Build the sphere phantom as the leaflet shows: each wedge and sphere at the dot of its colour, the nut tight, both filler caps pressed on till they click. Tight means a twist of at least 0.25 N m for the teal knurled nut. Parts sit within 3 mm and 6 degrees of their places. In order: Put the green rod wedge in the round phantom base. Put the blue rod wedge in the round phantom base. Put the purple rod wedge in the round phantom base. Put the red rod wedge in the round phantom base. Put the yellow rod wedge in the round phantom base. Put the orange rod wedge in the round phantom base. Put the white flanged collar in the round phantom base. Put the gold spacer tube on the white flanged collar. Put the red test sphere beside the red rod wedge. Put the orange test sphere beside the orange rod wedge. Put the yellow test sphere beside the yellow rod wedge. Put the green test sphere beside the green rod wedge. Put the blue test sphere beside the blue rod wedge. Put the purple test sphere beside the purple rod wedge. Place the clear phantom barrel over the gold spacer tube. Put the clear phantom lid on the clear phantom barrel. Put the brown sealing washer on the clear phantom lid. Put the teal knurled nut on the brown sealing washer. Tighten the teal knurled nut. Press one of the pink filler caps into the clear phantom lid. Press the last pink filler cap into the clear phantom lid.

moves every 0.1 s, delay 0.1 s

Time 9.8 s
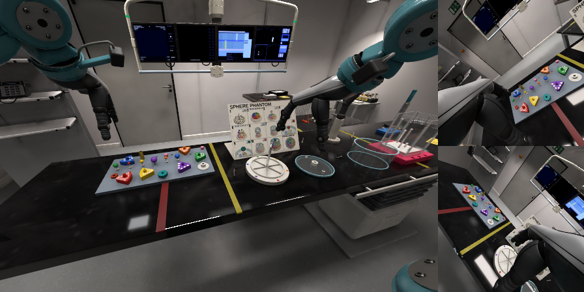C530 R549540329500600500456500590096t515488623i521606624m504606625e617506264 L433535333500600500544500410096t515512623i521394624m504394625e405519257 E474530

hold
R500498500 L500497500
R500492499e504499506 L501491499e503501504
R501484499e506494509 L501483499e505498505
R501477499e505487508 L501477499e507492504
R500473499e502482506 L500473499e509487504
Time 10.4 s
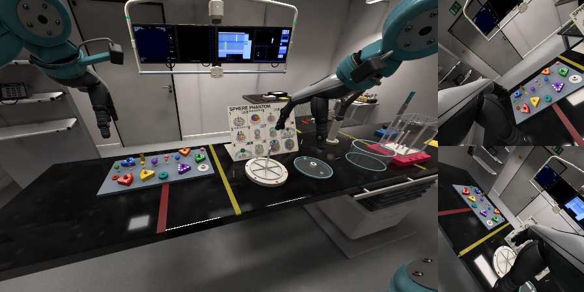C530 R549539330500600500456500590096t515488623i521606624m504606625e618509267 L432534334500600500544500410096t515512623i521394624m504394625e406522259 E474530

R500474500e501480504 L499474500e509486503
R500477501e501480503 L500478501e507485502
R500478500e501480502 L500479500e506485501
R500479500e501481502 L500480500e506485501
R499481500e501482502 L500481500e505486501
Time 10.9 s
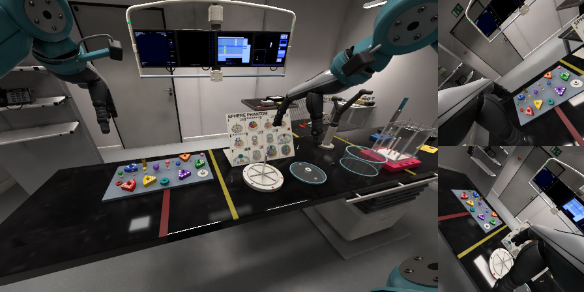C530 R547537332500600500456500590096t515488623i521606624m504606625e617510272 L431533337501600500544500410096t515512623i521394624m504394625e409526263 E474530

R499482501e501482502 L500482501e506486501
R500482501e501482502 L500482501e506487501
R500481501e501482502 L500482501e506488502
R500484500e502484503 L500485500e505491502
R500491500e502489504 L500491500e505497503
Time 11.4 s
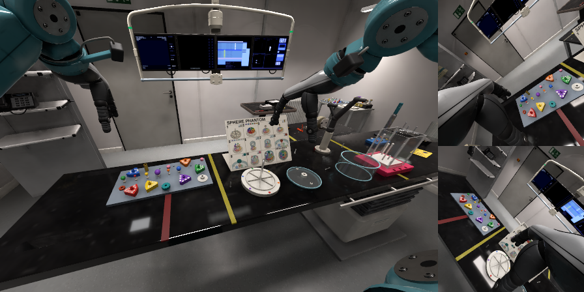C530 R546538334500600500456500590096t515488623i521606624m504606625e616510275 L430533339500600500544500410096t515512623i521394624m504394625e411528266 E474530

Re501496503 L500498501e504502503
hold
R500500501
hold
hold
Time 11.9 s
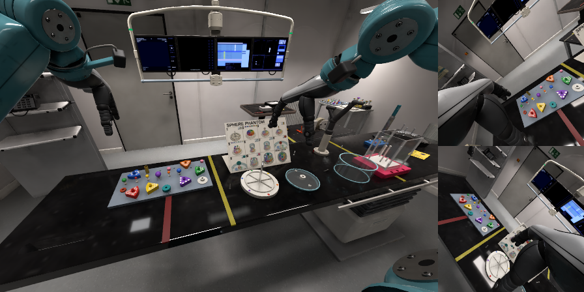C530 R546540335500600500456500590096t515488623i521606624m504606625e617512277 L429536340500600500544500410096t515512623i521394624m504394625e413532268 E474530

hold
B503498494
B508494483
B514490471
B520486460
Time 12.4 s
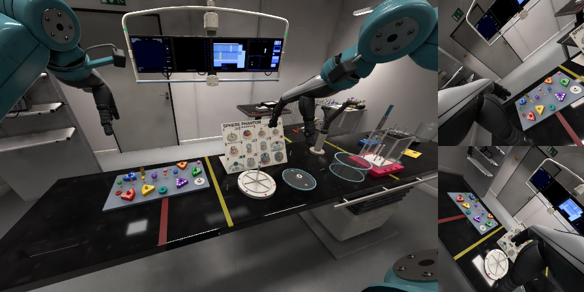C530 R546540335500600501456500590096t515488623i521606624m504606625e616512278 L429535340500600500544500410096t515512623i521394624m504394625e412532267 E474530

B525482450
L500500501 B528479441
B531476434
R501500500 B534474429
B536473426
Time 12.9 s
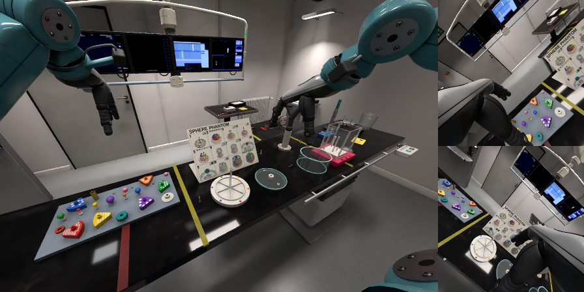C530 R546540335500600500456500590096t515488623i521606624m504606625e615512278 L429535340500600500544500410096t515512623i521394624m504394625e411532263 E474530

B536472424
B535472424
B534473426
B533475430
B530477437
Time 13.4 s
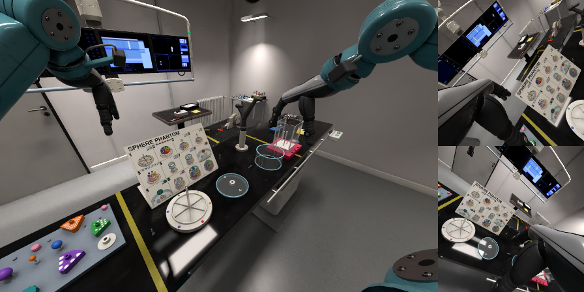C530 R546540335500600500456500590096t515488623i521606624m504606625e615512278 L429535340500600500544500410096t515512623i521394624m504394625e411532263 E474530

B527480445
B522483453
B517487463
B512491475
B507496487
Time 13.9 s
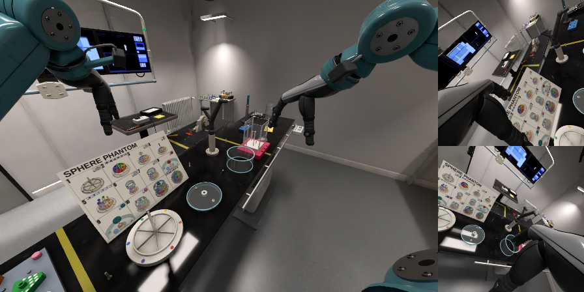C530 R546540335500600500456500590096t515488623i521606624m504606625e616512277 L429535340500600500544500410096t515512623i521394624m504394625e412532266 E474530

hold
hold
hold
hold
hold
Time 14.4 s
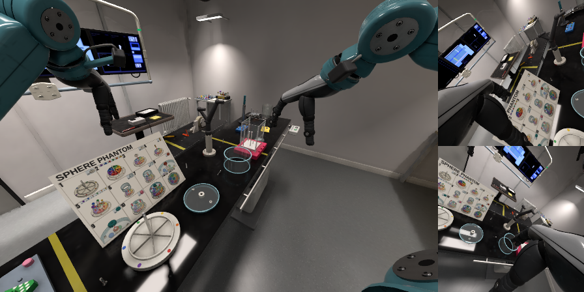C530 R546540335500600500456500590096t515488623i521606624m504606625e617512277 L429535340500600500544500410096t515512623i521394624m504394625e412532268 E474530

hold
hold
hold
hold
E502500
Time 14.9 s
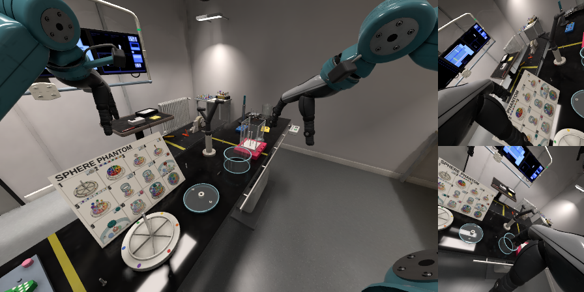C530 R546540335500600500456500590096t515488623i521606624m504606625e617512277 L429535340500600500544500410096t515512623i521394624m504394625e412532268 E474530

E516503
E542508
E576514
E607519
E631523
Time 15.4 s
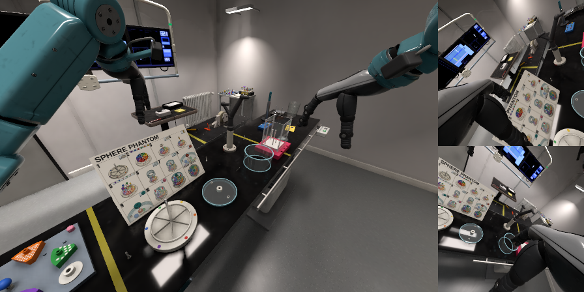C532 R567539324500600500475500597096t515488623i521606624m504606625e625511252 L454535352500600500525500403096t515512623i521394624m504394625e423531285 E486532

E643525
E643526
E630524
E607519
E574513
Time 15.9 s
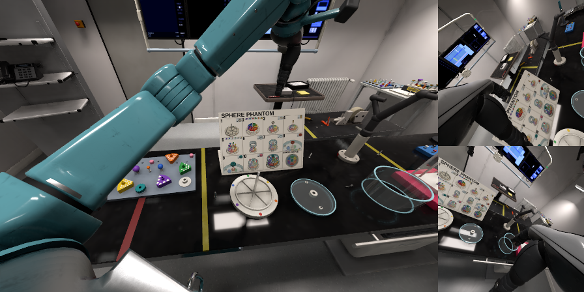C540 R615536254500600500547500588096t515488623i521606624m504606625e609508162 L551531351500600500453500412096t515512623i521394624m504394625e483528323 E528540

hold
hold
hold
hold
hold
hold
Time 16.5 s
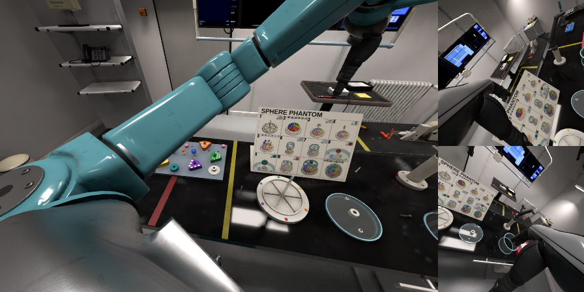C542 R618535231500600500563500577096t515488623i521606624m504606625e595507142 L574531339500600500437500423096t515512623i521394624m504394625e502527325 E539542

hold
L495506502500499500500t500496501i500505501m500505500e493503506
L488512505500497500500t500490501i500510501m500511500e484504513
L479522511500494500500t500490501i500512501m500512500e474509520
L471529514500493500500t500488500i500512500m500512500e463510525
L464537517500491500500t500488500i500511500m500512500e453508527
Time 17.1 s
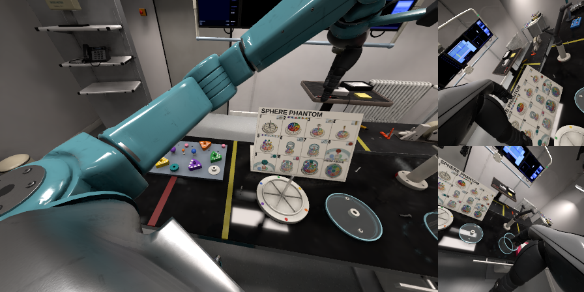C542 R618535231500600500563500577096t515488623i521606624m504606625e594507142 L568537342500600500441501419082t515502624i521406626m504405625e496529330 E539542

L459541518499490500500t500488500i500511500m500512500e449508524
L458545518499489501500t500487500i500511500m500512500e452517519
L458544519499489501500t500489500i500511500m500512500
L458543519499490500500t500490500i500511500m500511500
L458544519500490500500t500492500i500506500m500505500
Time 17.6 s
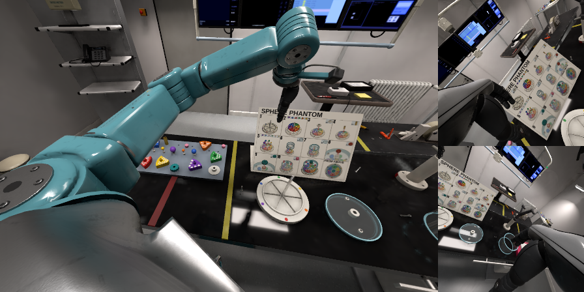C542 R618535231500600500563500577096t515488623i521606624m504606625e594507142 L547559351500600500457500410045t515484624i521424626m504424625e472537341 E539542

L458544519500489501500t500498500i500504500m500504500
L458543519500489501500t500497500
L458543519500489500500t500497499i500504499
L458544519500490500500t500499500i500501500e458515495
L458544519500490501500t500499500e460512493
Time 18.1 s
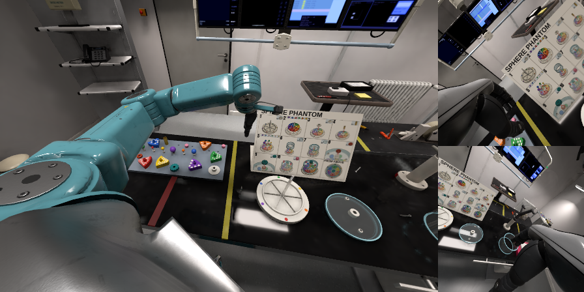C542 R618535231500600500563500577096t515488623i521606624m504606625e595507142 L525582361500600500475500403032t515477624i521431625m504429625e449550342 E539542

L458544519500489501500i500498500
L459543519500489500500i500499500
L459542518500490500500
L462539517500491500500
L467534515500491500500
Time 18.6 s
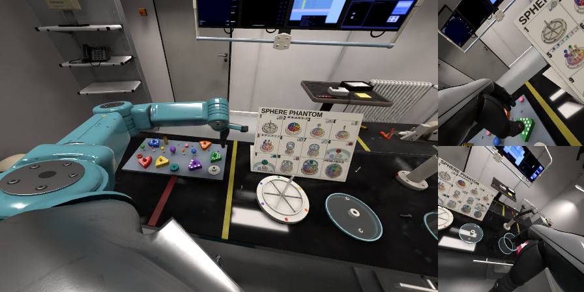C542 R618535231500600500563500577096t515488623i521606624m504606625e595507142 L503605371500600500493500400033t515477624i521429625m504429625e430556337 E539542

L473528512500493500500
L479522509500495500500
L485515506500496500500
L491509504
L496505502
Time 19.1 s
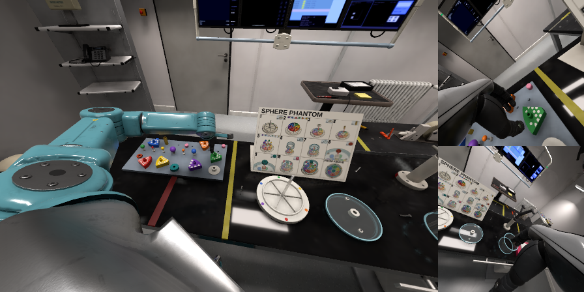C542 R618535231500600500563500577096t515488623i521606624m504606625e595507142 L492617376500600500504500400033t515477624i521429625m504429625e422558334 E539542

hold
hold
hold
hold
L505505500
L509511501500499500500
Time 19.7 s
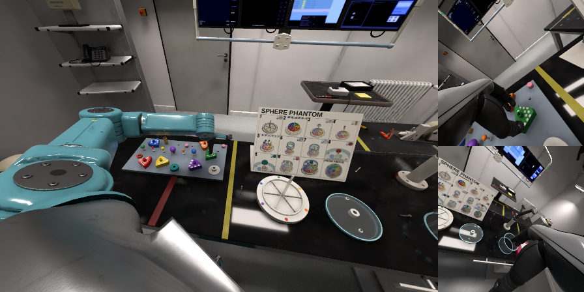C542 R618535231500600500563500577096t515488623i521606624m504606625e594507142 L491618377500600500504500400033t515477624i521429625m504429625e422558333 E539542

L511516501
L509516501
L506513500
L502509500
hold
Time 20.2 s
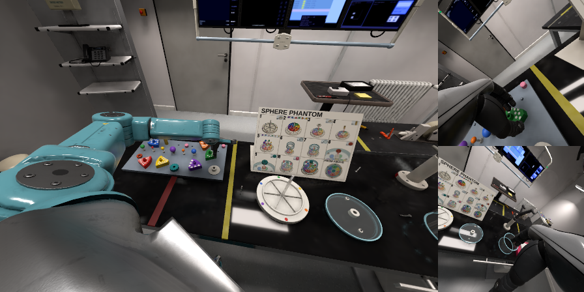C542 R618535231500600500563500577096t515488623i521606624m504606625e594507142 L495624377500600500505500400033t515477624i521429625m504429625e427562334 E539542

hold
hold
L500501500
L500503500
L500505500
L500505500
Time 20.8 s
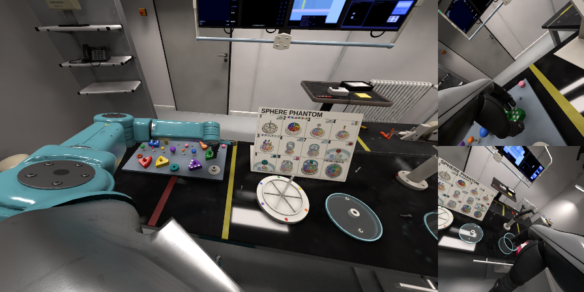C542 R618535231500600500563500577096t515488623i521606624m504606625e594507142 L496626377500600500505500400033t515477624i521429625m504429625e427563334 E539542

L500505500501500500500
L501504500
L501504500
L500504500
L500505500
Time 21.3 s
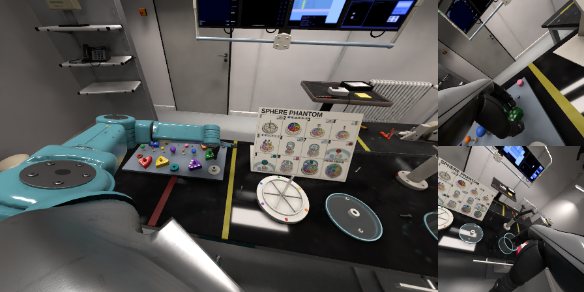C542 R618535231500600500563500577096t515488623i521606624m504606625e594507142 L496629377500600501505501400033t515477624i521429625m504429625e427564334 E539542

L500505500
L500500500
Lm500498501
hold
hold
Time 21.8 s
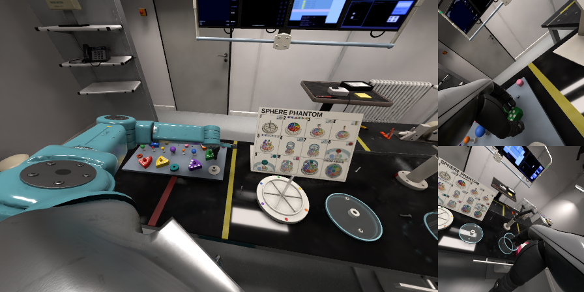C542 R618535231500600500563500577096t515488623i521606624m504606625e594507142 L496629377500600501505501400033t515477624i521429625m504430625e428564334 E539542

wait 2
L499500499t500498500i500502500m500501501
L498500499499500500500t500495500i500505500m500504500
Li500505500m500505500
L500500500t500496500i500505500m500506500
Lt500496500i500505500m500505500
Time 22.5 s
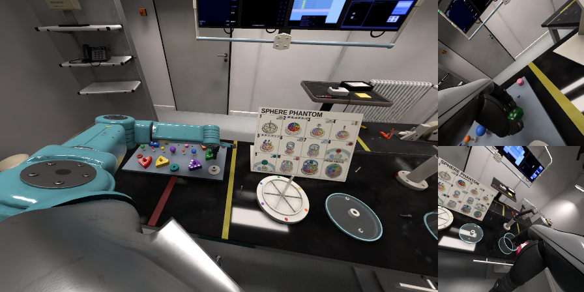C542 R618535231500600500563500577096t515488623i521606624m504606625e594507142 L495629377500600500505500400026t516474624i521433625m504433625e427564334 E539542

Lt500496500i500505500m500505500
Lt499496500i500506500m500505500
Lt499496500i500506500m500505500
Lt500496500i500506500m500505500
Lt500496500i500506500m500505500
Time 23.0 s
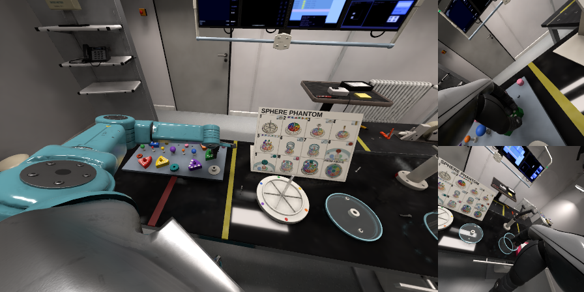C542 R618535231500600500563500577096t515488623i521606624m504606625e594507142 L495629377500600500505500400013t515468624i521440626m504440626e427564334 E539542

Lt500496500i500506500m500505500
Lt500496500i500506500m500506500
Lt500495500
Lt500495500
Lt500495500
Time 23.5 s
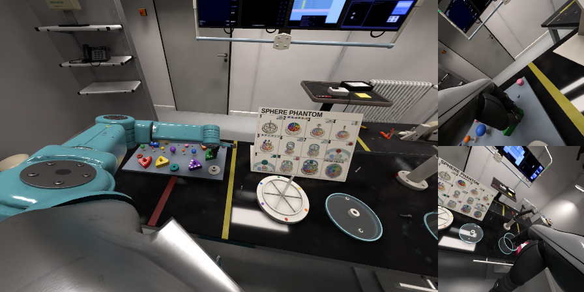C542 R618535231500600500563500577096t515488623i521606624m504606625e594507142 L495629377500600500505500400000t515462624i521448626m504448626e427564334 E539542

Lt500504500i500495499m500491500
Lt500510499i500488500m500484499
L500499500t500516500i500484500m500480500
Lt500514500i500484500m500487500
Li500489499
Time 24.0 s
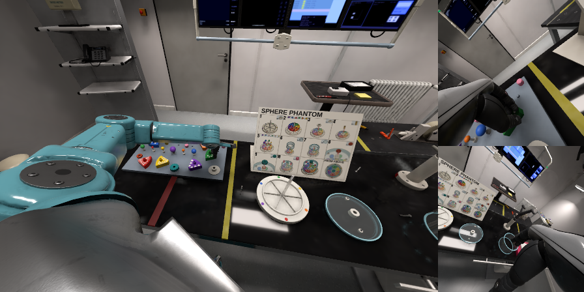C542 R618535231500600500563500577096t515488623i521606624m504606625e594507142 L495629377500600500505500400016t515468624i521439626m504435625e427564334 E539542

Li500495500m500499500
hold
hold
L499496500i500501500
L499489500
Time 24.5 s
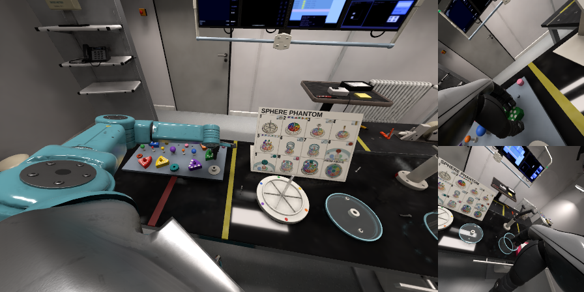C542 R618535231500600500563500577096t515488623i521606624m504606625e594507142 L495629377500600500505500400033t515477624i521429626m504429625e427564334 E539542

L496482500
L491479500
L489481500
L491486500500501500500
L495492500
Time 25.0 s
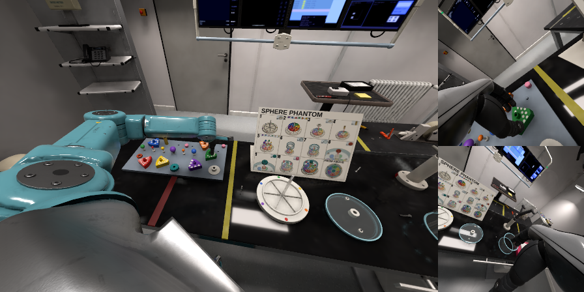C542 R618535231500600500563500577096t515488623i521606624m504606625e594507142 L492620377500600500505500400033t515477625i521429626m504429625e423560334 E539542

hold
L500499500
hold
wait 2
L499503503500503500500t500498500i500502500
L497507505500507500500t500494499i500504499m500502500
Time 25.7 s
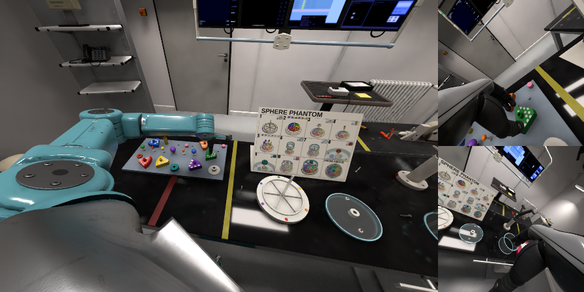C542 R618535231500600500563500577096t515488623i521606624m504606625e594507142 L491618377500600500504500400033t515477625i521429626m504429625e422558333 E539542

L495513508500511500500t500498500i500502500m500501500
L495517509500512499500t500495499i500504499m500502499
L496519506500508499500t500501500i500499500m500501500
L498517502i500499500
L500513500500501500500
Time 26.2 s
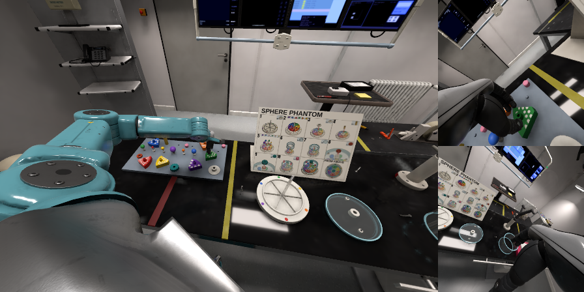C542 R618535231500600500563500577096t515488623i521606624m504606625e595507142 L489625380500600500488500401025t515473624i521433625m504431625e419559331 E539542

L501508500
L500504500
hold
hold
hold
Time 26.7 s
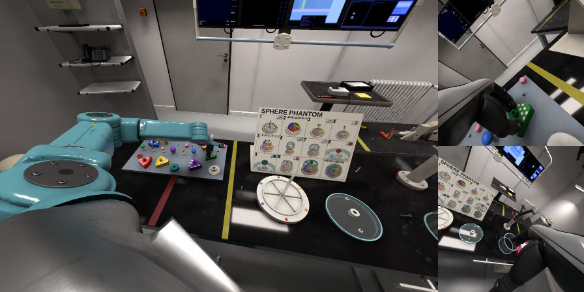C542 R618535231500600500563500577096t515488623i521606624m504606625e594507142 L489629380500600500488500401028t515474624i521432625m504431625e419560331 E539542

Lt500498500i500502500m500503500
Lt500496500i500504500m500505500
Li500504500m500505500
Lt500497500i500504500m500505500
Lt500497500i500504500m500505500
Lt500497500i500504500m500505500
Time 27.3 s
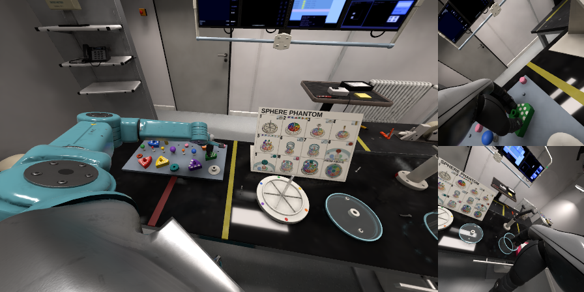C542 R618535231500600500563500577096t515488623i521606624m504606625e594507142 L489629380500600500488500401019t515471624i521436625m504437625e419560331 E539542

Lt500497500i500504500m500505500
Lt500497500i500504500m500505500
Lt500497500i500505500m500505500
Lt500497500i500505500m500505500
Lt500501500i500501500m500505500
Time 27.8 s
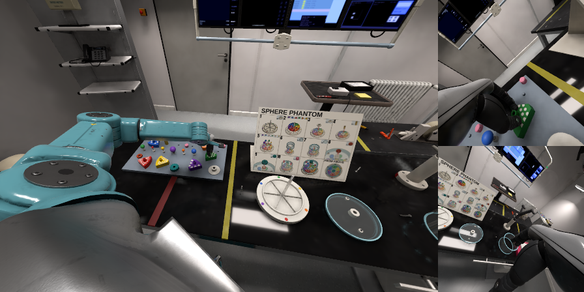C542 R618535231500600500563500577096t515488623i521606624m504606625e594507142 L489629380500600500488500401009t515467624i521442625m504444626e419560331 E539542

Lt500496499i500502499m500501499
Lt501491497i500504498m500501498
Lt501489497i499505498
Lt500493498i499504498
Lt500493498i499505498m500502499
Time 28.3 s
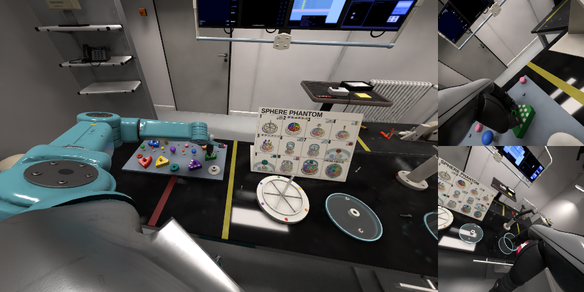C542 R618535231500600500563500577096t515488623i521606624m504606625e594507142 L489629380500600500488500401005t516465624i521443625m504446625e419560331 E539542

Lm500503499
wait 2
L500496500
L501491500t501492498i500506498
L501486500
L504483498500502500500
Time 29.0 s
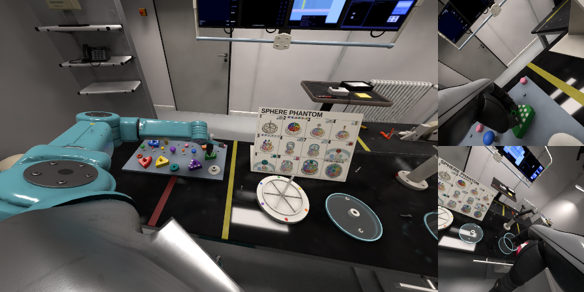C542 R618535231500600500563500577096t515488623i521606624m504606625e594507142 L489627380500600500488500401005t515465624i521443625m504446625e419560331 E539542

L516484491500509501500
L531487483500517501500
L544492476501523501500t501491497i499507498e517502508
L552494473501527501500t501490497m500504499
L555495470501529501500i499508498
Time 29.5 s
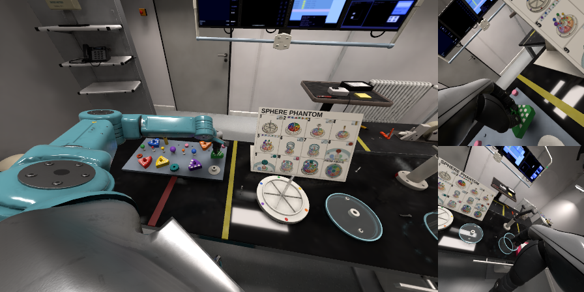C542 R618535231500600500563500577096t515488623i521606624m504606625e595507142 L498621376499600500471500404005t515465624i521443625m504446625e422559333 E539542

L555495470500529501500m501504498
L554494470501529500500i500508497
L554494470501529500500
L554494470501529500500e537502508
L555495470501529500500e541500507
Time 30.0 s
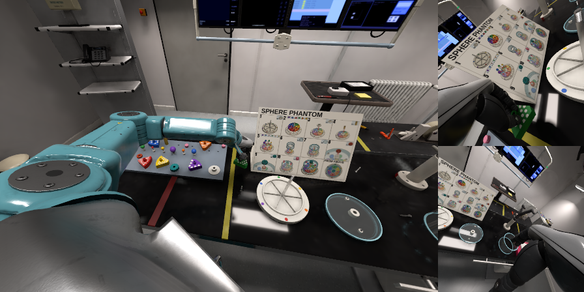C542 R618535231500600500563500577096t515488623i521606624m504606625e595507142 L529618359498600503424501435004t515465624i521444625m504446625e438563338 E539542

L554495471501528500500e542500504
L552495472501528500500e543500501
L547495474501526499500e541499499
L541497477501522499500e537498498
L530504480502516499500
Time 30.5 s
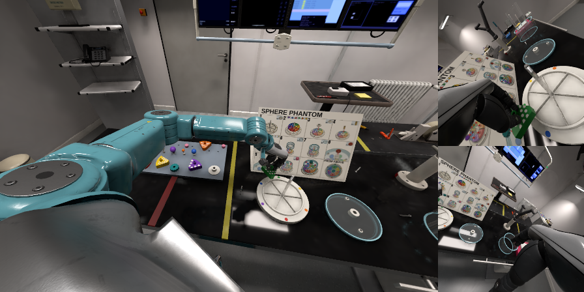C542 R618535231500600500563500577096t515488623i521606624m504606625e594507142 L557615344500600505402501481004t515465624i522444625m505446625e460563339 E539542

L519510484502511499500
L509512489501506500500
L503509494501502500500
L500505498
hold
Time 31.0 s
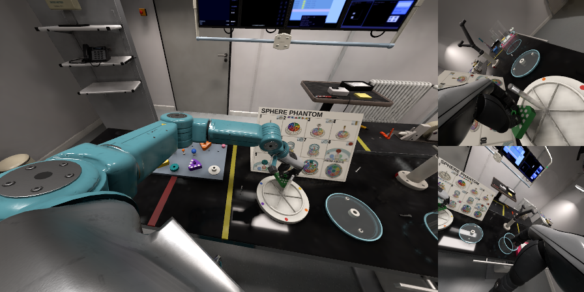C542 R618535231500600500563500577096t515488623i521606624m504606625e594507142 L566619336502600508400502499004t515465624i522444625m505446625e470565338 E539542

L500500500t502489497
L500500500
hold
hold
L500501500500499499500
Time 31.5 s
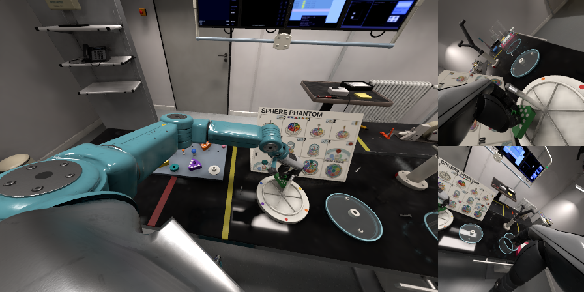C542 R618535231500600500563500577096t515488623i521606624m504606625e594507142 L566619336502600508400502499004t515465624i522444625m505446625e469565338 E539542

L499502501500497498500
L499504501499496498500
L499504500499496499500
L500505500500497499500
L500505500
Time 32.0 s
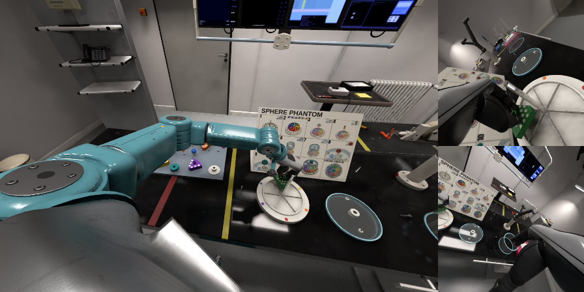C542 R618535231500600500563500577096t515488623i521606624m504606625e594507142 L566621336504600507400504494004t515465624i522444625m505446625e468566337 E539542

L500505500
L500505500
L500505499
L500505499
L500505500499500500500
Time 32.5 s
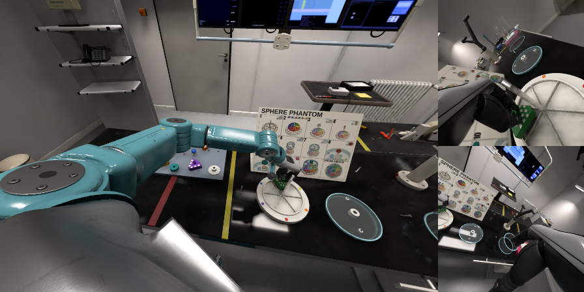C542 R618535231500600500563500577096t515488623i521606624m504606625e594507142 L566623336504600508400505492004t515465624i522444625m505446625e468568337 E539542

L500505500498500501500
L500504500497500501500
L500503501496500501500
L501503502495500500500
L501503502496500500500
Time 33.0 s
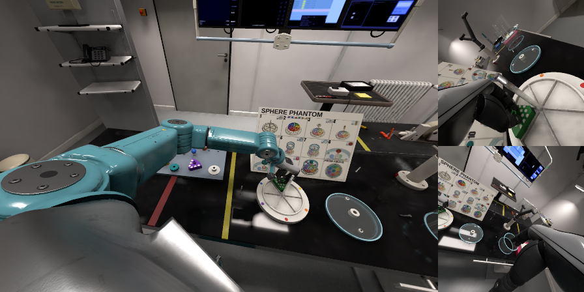C542 R618535231500600500563500577096t515488623i521606624m504606625e594507142 L566626336503600503400503492004t515465624i522444625m505446625e469569336 E539542

L500503501497500500500
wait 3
Lt501494499i499503499m500502500
L500500500t501500500i500501500m500501500
Lt500501500i500499500m500499500
Lt500502500i500499500m500498500
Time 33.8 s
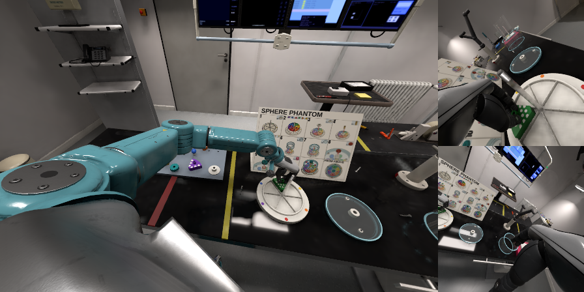C542 R618535231500600500563500577096t515488623i521606624m504606625e594507142 L566627337503600499400503492006t515466625i522443626m504446626e469569336 E539542

Lt500502500i500498500m500497500
Lt500503500i500497500m500497500
L500497500t500509500i500491500m500489500
L500493500t500511500
L500488501t500507500
L500485501t500501500
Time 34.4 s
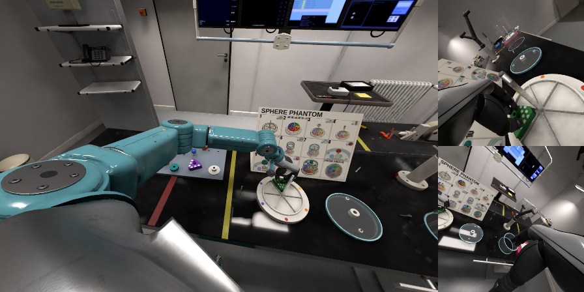C542 R618535231500600500563500577096t515488623i521606624m504606625e594507142 L566625337503600499400503492023t515474624i522435626m504436626e469569336 E539542

L500483500t500498500
L500482500
L500485500t500498500
L500490500t500499500
hold
